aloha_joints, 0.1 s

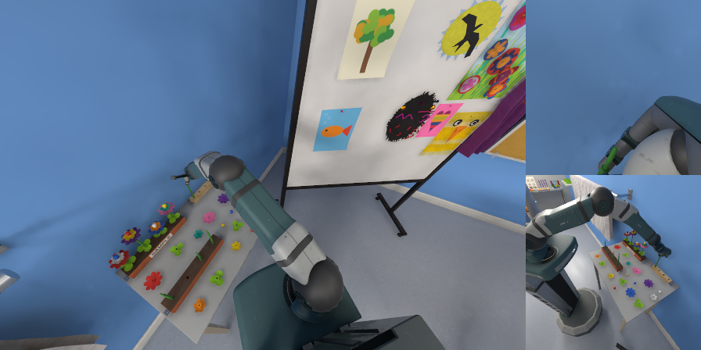R joints -25 63 68 6 34, 730 345 170, 1 37 -93, 100 -3 0, 0, tips 15 35 124, 17 53 126, 6 44 72. Torso joints 761. Base. Camera 15 148 911, 64 -21 -74, -32 -95 0
[-0.434, 1.104, 1.190, 0.109, 0.588, 0.00, 0.015, 0.035, 0.124, 0.017, 0.053, 0.126, 0.006, 0.044, 0.072, 0.761, 0.000, 0.000, 0.000]

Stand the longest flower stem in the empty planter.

[-0.434, 1.094, 1.194, 0.115, 0.588, 0.00, 0.016, 0.049, 0.120, 0.018, 0.040, 0.121, 0.006, 0.044, 0.069, 0.761, 0.000, 0.000, 0.000]
